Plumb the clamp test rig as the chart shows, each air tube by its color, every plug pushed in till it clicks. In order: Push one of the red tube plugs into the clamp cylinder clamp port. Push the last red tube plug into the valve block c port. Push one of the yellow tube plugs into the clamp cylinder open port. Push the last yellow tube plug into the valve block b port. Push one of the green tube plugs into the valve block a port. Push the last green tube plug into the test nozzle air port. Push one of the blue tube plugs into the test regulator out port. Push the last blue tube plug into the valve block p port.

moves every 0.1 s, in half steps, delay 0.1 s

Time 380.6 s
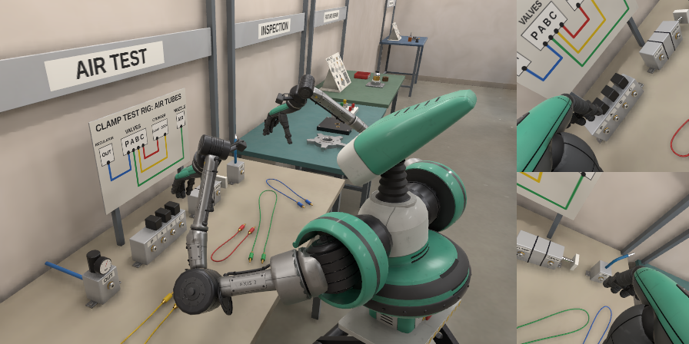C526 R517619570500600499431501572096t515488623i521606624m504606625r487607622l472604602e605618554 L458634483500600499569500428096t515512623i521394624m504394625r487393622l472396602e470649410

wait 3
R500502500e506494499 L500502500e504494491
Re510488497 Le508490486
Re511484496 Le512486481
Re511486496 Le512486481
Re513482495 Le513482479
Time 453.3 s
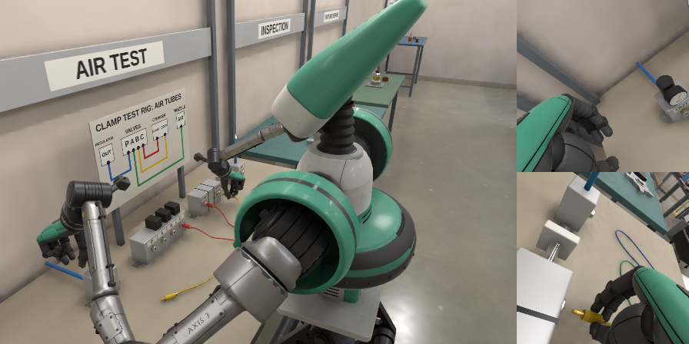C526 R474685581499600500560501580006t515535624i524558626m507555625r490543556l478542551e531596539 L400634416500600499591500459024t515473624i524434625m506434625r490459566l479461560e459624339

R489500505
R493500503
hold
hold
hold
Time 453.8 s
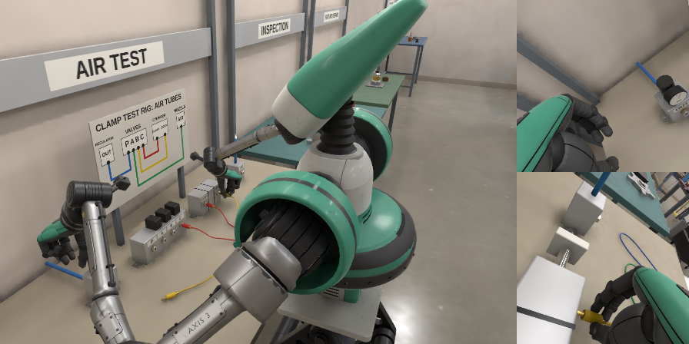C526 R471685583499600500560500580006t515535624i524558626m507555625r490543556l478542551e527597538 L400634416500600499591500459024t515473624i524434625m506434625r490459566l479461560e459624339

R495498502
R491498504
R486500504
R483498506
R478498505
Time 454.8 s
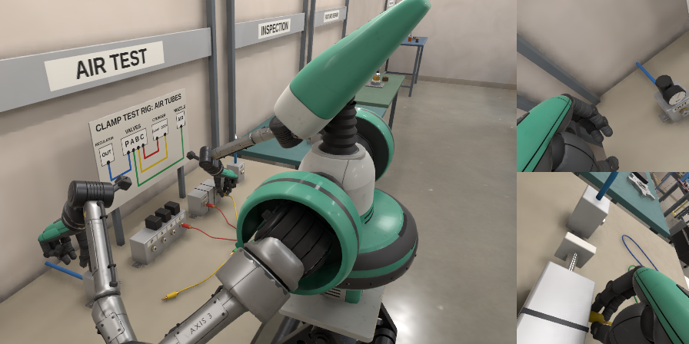C526 R467685584500600500561500579006t514537624i524559626m506556625r490543556l478542551e522599534 L401634416500600499591500459024t515473624i524434625m506434625r490459566l479461560e459624339

R487498501
R496500502
R503500501
R506500499
R506500499
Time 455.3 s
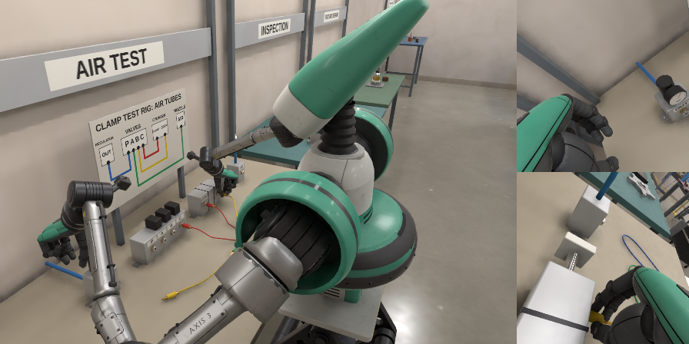C526 R468685584499600500560500580006t515537624i524559626m506556625r490543556l478542551e524598536 L400634416500600499591500459024t515473624i524434625m506434625r490459566l479461560e459624339

hold
Rt501508497i498494498m499495498
hold
Rt501509497
Rt500505499i499497499m500499499r500500502l500499501 L503498492500494500500
R505498498t500498500i500503499m500506500r500499504l501497503e498492501 L506498484500484500500
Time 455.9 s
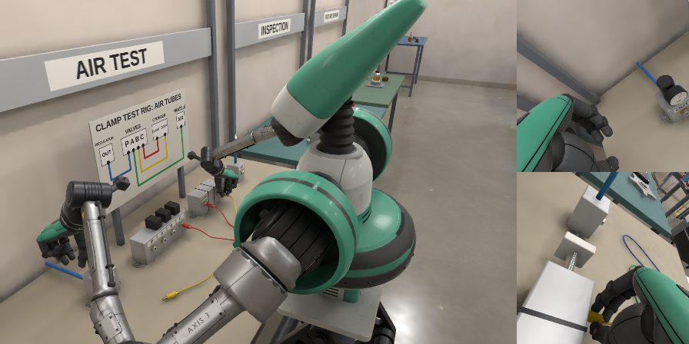C526 R468685584499600500560500580006t515536624i524559626m506555625r490543556l478542551e525598536 L400634416500600499591500459024t515473624i524434625m506434625r490459566l479461560e459624338

R509488496t500493500i500507499m500511500r500498508l501498507 L510498474500470500500
R518474492t500492500i500507500m500511501 L511498466500458500500
R537454484t500493500m500508500 L511500462500446500500
R550440471500498500500t500497500m500503500r500500502l500500502 L511500462500440500500
R548448441500488500500r500500502 L512500464499436498500
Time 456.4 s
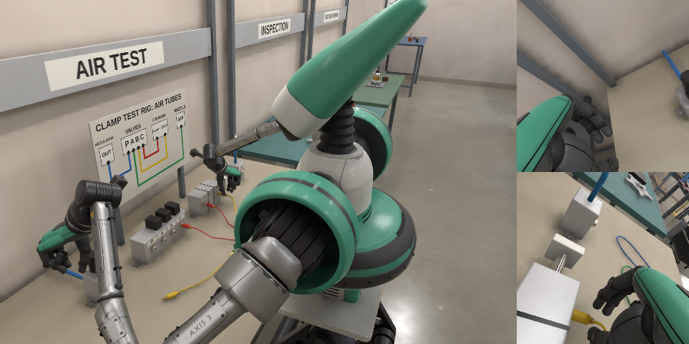C526 R473679581499600501560500580024t515527624i524566625m506567625r490540564l479539558e534591541 L402634408500600500600500493024t515473624i524434625m506434625r490459566l479461560e460625338

R533468408499480498500m500499500l500500501 L510500465499434498500
R502488387499476498500 L509498467500436500500e479466498
R475498380499474498500 L508500470500440500500e464402464
R459504374499470498500 L506500464497444499500e464370453
R459506374499468498500 L508502459499448498500e477382462
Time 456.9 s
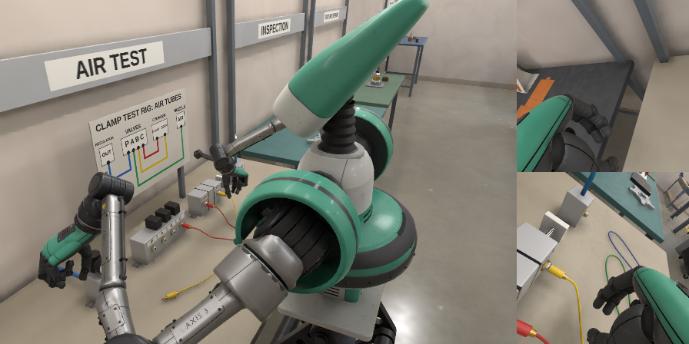C526 R475673556499600501544500590024t515527624i524566626m506566625r490540566l479539559e539587543 L405634399499600500588501547024t515473624i524434625m506434625r490459566l479461560e454610334

R461506373497466499500 L509498465501462497500e490420478
R461508373497466499500 L508498474501476497500e498454486
R459504374500464500500 L503496488499488498500e499480494
R459506374500462500500 Le499492498
R459506374498462501500 L500500500
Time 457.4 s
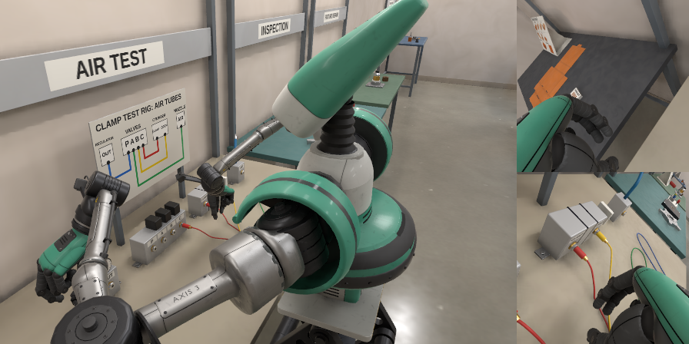C526 R465674526500600501517499599024t515527624i524566626m506566625r490540566l479539559e527588538 L407634393500600500574500568024t515473624i524434625m506434625r490459566l479461560e453599331

R461508373497464499500
R461506375499466498500
R461504375500466500500
R460504376500468500500
R460504376498468501500
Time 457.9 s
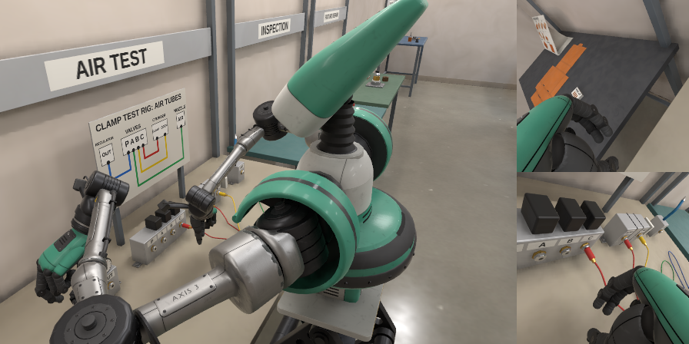C526 R455676494500600500485500599024t515527624i524566626m506566625r490540566l479539559e508590525 L407634393500600500573500568024t515473624i524434625m506434625r490459566l479461560e453598331

R460508376498472501500
R462514377498474501500
R469532396500480500500
R476550421500486500500
R484550450
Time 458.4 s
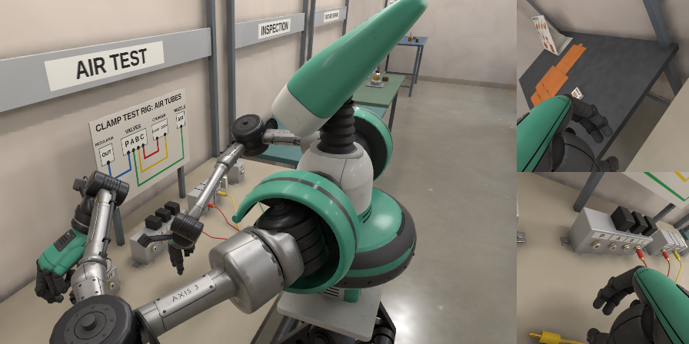C526 R444681461501600500461500592024t515527624i524566626m506566625r490540566l479539559e492598501 L407634393500600500573500568024t515473624i524434625m506434625r490459566l479461560e453598331

R492538473499498503500
R497520493
hold
hold
hold
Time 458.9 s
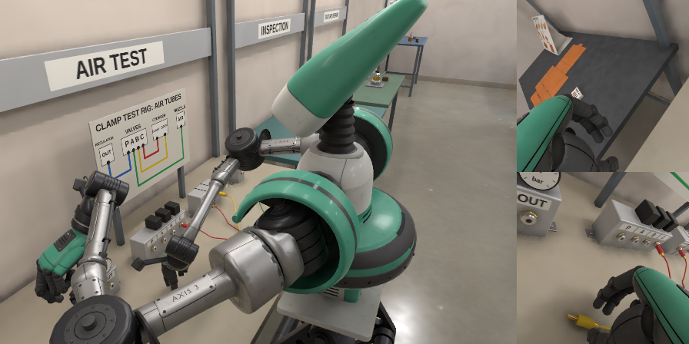C526 R442688455500600500459500591024t515527624i524566626m506566625r490540566l479539559e491601497 L407634393500600500573500568024t515473624i524434625m506434625r490459566l479461560e453598331

hold
hold
R502508499
R502518499
R502526499
R501528502
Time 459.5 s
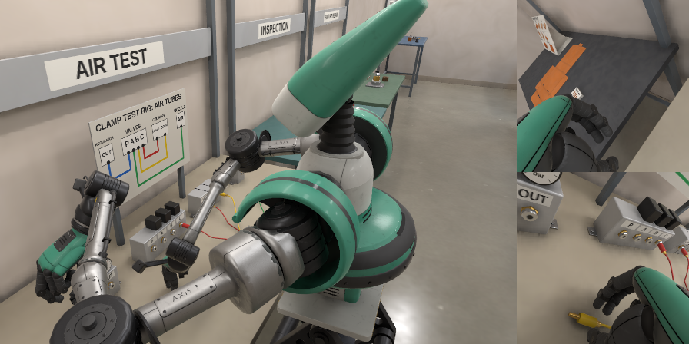C526 R442691455500600500459500591024t515527624i524566626m506566625r490540566l479539559e491603496 L407634393500600500573500568024t515473624i524434625m506434625r490459566l479461560e453598331

R501524502
R500514500
R500506500
hold
hold
Rt500504500i500494500m500496500
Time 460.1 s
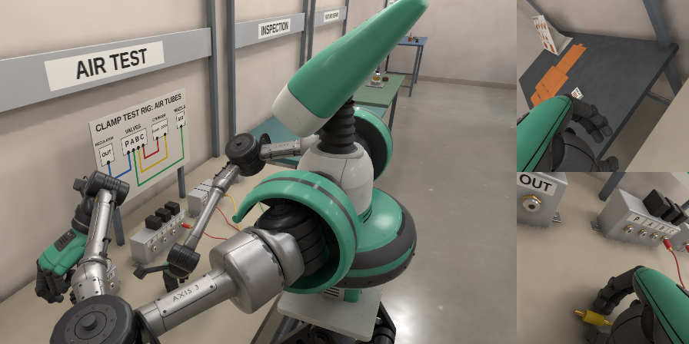C526 R442695455500600500459500591024t515527624i524566626m506566625r490540566l479539559e492605495 L407634393500600500573500568024t515473624i524434625m506434625r490459566l479461560e453598331

hold
Rm500496500
Rt500503500i500493499m500496500
Rt500503500m500496500
Rt500503500i500494500m500496500
Rt500501500i500497500m500495500
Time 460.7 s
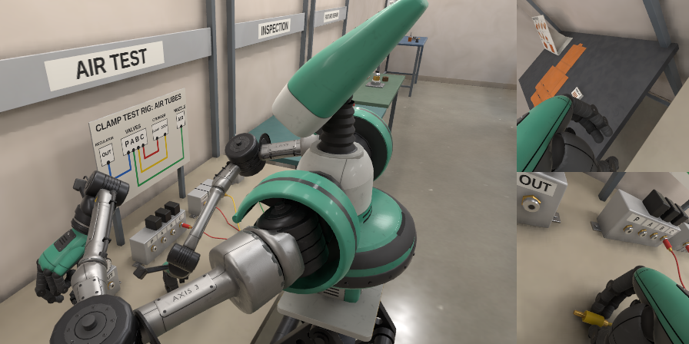C526 R442695455500600500459500591012t515532624i524558625m506560625r490540566l479539559e492605495 L407634393500600500573500568024t515473624i524434625m506434625r490459566l479461560e453598331

Rt500498500i500501500m500495500
Rt500504499i499498499m500499499
Rt501510497i499496498m500498498r500500497l500500498
Rt501515496i499493498m500497498l501500497
Ri499494498m500496498r500500497
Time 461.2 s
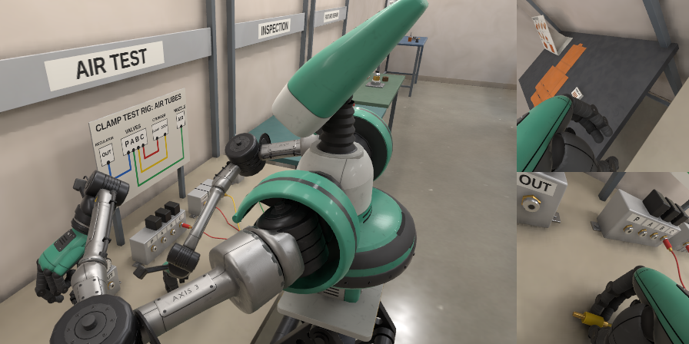C526 R442695455500600500459500591010t515532624i524556625m506558625r490540565l478539559e492605495 L407634393500600500573500568024t515473624i524434625m506434625r490459566l479461560e453598331

R501494502t501512497r500500497l501501497
R501484502i498493498m500495498r500500497
R503462507500504500500t501510497i498494498l500500498
R506436513500510500500t501508498m500496499r500500497l500500498
R513430534500526500500t501509497i499494498l500500498
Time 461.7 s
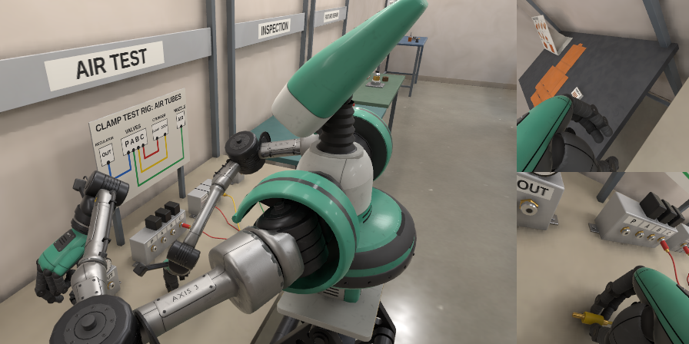C526 R443691456500600500460500592008t515534624i524556626m507558625r490540561l479540555e492603497 L407634393500600500573500568024t515473624i524434625m506434625r490459566l479461560e453598331

R524444564500546500500t501511497m499495498r500501497l500501498
R532466591499560498500t501512496i499493497m499494497l500501498
R538488604499566498500t501513496r500501498
R539500607499570498500r500501499l500501499
R541504606501570497500i498493498
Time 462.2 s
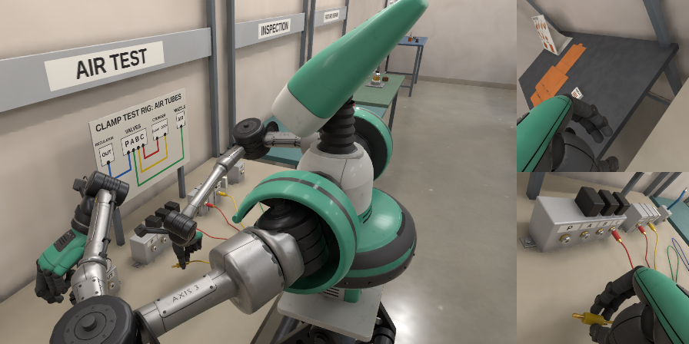C526 R450680476500600499506501600007t514534624i524556625m506557625r490541557l478541552e498598512 L407634393500600500573500568024t515473624i524434625m506434625r490459566l479461560e453598331

R539504607502566499500r499501499e533490549
R536506611500562500500t502511497i499494498m500496498r499501499e538486551
R516510600500552500500t501509498i499494498m500496499e529496535
R483522580499534498500m500497499
R465526553501518497500
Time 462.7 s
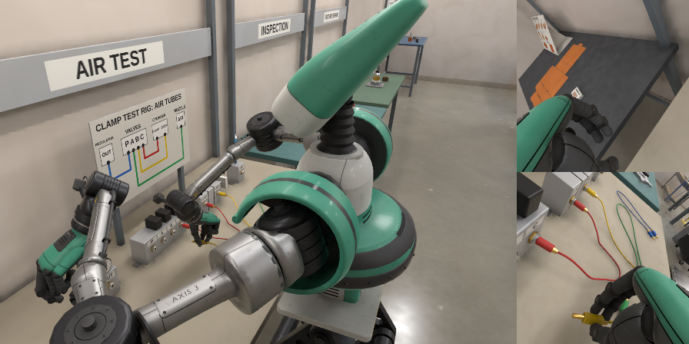C526 R457682502500600500556501583007t514534624i524556626m506556625r490542556l478542551e506598522 L407634393500600500573500568024t515473624i524434625m506434625r490459566l479461560e453598331

R467520528t502511497i498493498m500495498
R478510510t502512496i498492497
R491504504501498502500t502513496m500494497
Rt502509497i499493498m500496498
hold
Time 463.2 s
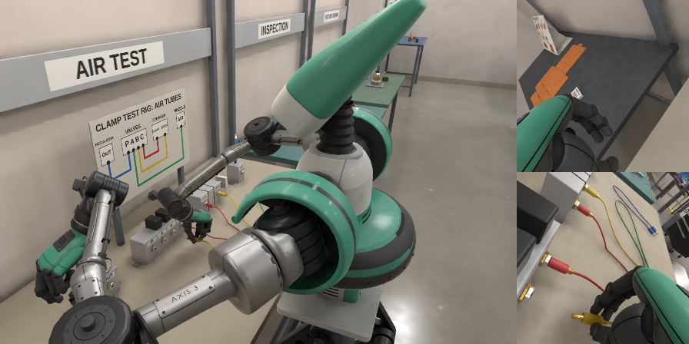C526 R451685508501600500560500580007t514535624i524556626m506556625r490542556l478542551e504600519 L407634393500600500573500568024t515473624i524434625m506434625r490459566l479461560e453598331

hold
hold
hold
hold
hold
hold
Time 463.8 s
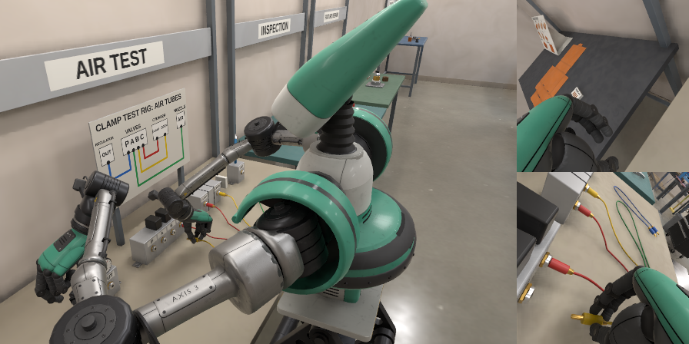C526 R451685508500600500559500580007t514534624i525556626m506556625r490542556l478542551e504600519 L407634393500600500573500568024t515473624i524434625m506434625r490459566l479461560e453598331

hold
R495498502502504504500
R487498506503510507500
R480498509504512509500
R474498511504512509500
R470496516504510509500
